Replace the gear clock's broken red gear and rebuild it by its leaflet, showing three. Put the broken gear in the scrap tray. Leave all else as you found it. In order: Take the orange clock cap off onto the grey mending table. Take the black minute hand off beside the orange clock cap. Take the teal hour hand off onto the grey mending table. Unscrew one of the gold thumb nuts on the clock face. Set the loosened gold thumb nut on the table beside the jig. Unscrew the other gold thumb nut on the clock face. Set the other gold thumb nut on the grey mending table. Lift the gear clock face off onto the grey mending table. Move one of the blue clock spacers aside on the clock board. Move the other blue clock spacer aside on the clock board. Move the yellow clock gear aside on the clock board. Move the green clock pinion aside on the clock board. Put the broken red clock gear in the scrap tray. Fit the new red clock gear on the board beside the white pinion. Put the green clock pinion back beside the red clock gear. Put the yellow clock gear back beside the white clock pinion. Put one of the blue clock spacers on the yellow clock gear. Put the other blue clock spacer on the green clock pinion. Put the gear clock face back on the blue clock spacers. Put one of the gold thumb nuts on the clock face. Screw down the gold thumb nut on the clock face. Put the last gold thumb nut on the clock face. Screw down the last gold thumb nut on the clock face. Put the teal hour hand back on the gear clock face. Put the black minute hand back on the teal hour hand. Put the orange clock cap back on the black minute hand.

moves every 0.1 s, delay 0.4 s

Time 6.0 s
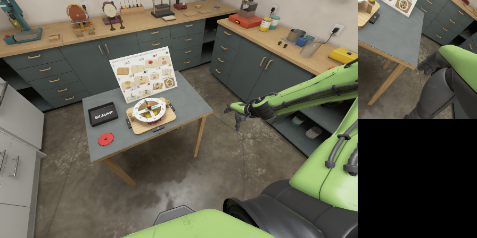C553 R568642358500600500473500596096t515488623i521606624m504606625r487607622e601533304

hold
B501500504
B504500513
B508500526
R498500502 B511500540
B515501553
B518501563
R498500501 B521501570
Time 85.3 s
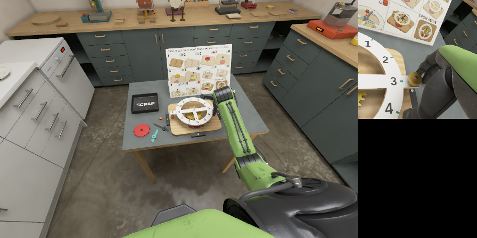C553 R551646381500600500540500592062t515510625i520591625m504583625r488583621e562622290

R486500509i500502500m501491499
R497500513499499500500m500498500r502491500
R513499508500505500500m500501500r501494500
R524500499500509500500r500499500
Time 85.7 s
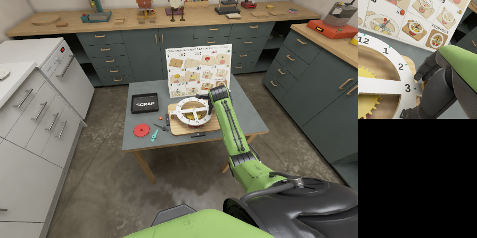C553 R544646383500600501530499595058t515510625i521580626m504586626r486590621e557622292

R530500492500512500500
R526500488500511500500m500501500r499502500
R513500485
R499500485r500501500
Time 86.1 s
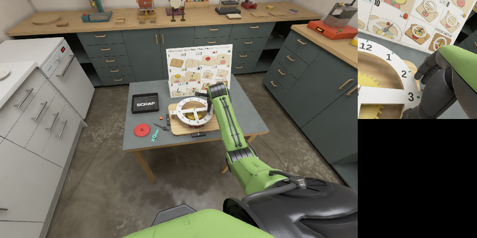C553 R546646387500600500532500595057t515510625i521582626m504582625r488582621e556621295

R489499492500497500500
R484500501500493500500
R480500505500492500500i501491500
R477500505500491500500i502489500
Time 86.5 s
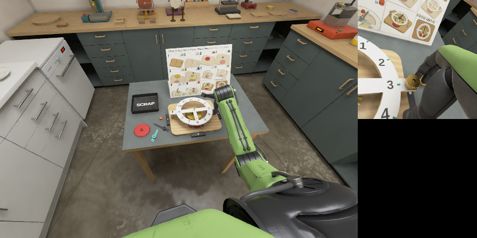C553 R554647382500600500543500590059t515510625i521585626m504583625r487583621e562621292

R475500504500491500500i501490500m501494500
R477500504500492500500i500496500m502490500
R486500509i499501500m501491499r502494500
R498500513499499500500i499503500m500498500r502491500
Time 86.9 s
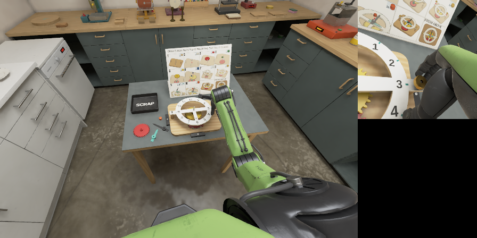C553 R548646382500600500536500593063t515510625i521586625m503590625r488583621e560622291

R513499508500505500500m500501500r501494500
R524500499500509500500i500502500r500499500
R529500492500512500500
R527500489500511500500m500501500r499502500
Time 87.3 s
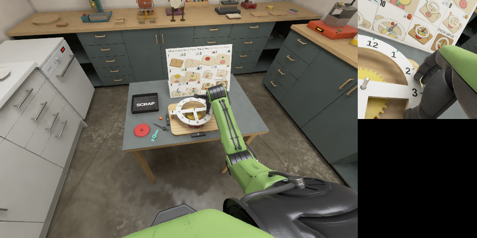C553 R543647385500600500528500596056t515510625i521580625m504581625r488585621e555622293

R517499492500507500500
hold
R501500500500501500500
hold
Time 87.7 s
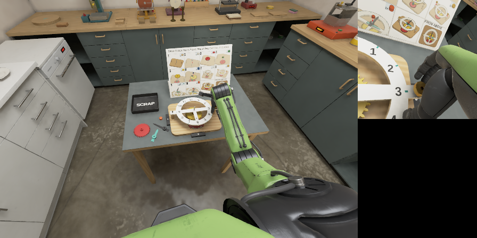C553 R552647385500600500540500592058t515510625i521583625m504582625r488583621e559621294

R500500500
R499500499
R496500493500499500500
R493500488500498500500
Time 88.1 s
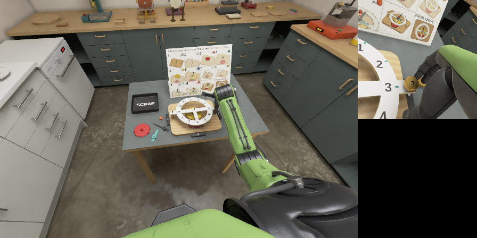C553 R555646383500600500544500590058t515510625i521583625m504583625r487584621e563621293

R488499492500496500500
R484500500500493500500i500496500
R480500506500492500500i501491500
R477500506500492500500i502488501
R475500504500491500500i501489500m501495500
